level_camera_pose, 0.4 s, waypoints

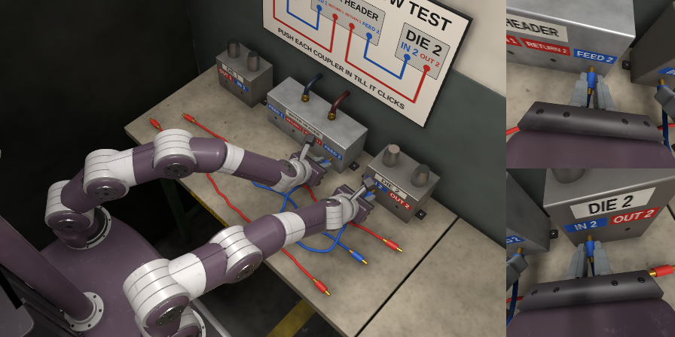R 262 1060 612, 56 61 56, 70 0 -71, 17. L 156 1061 721, 56 62 55, 70 0 -71, 17. Base. Camera 1117, -3 83 56, 100 4 0
R565765403556561556570500429017 L539765430556562555570500429017 B500500500

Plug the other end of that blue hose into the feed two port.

R567765404556561556570500429000 L540765431556562555570500429000
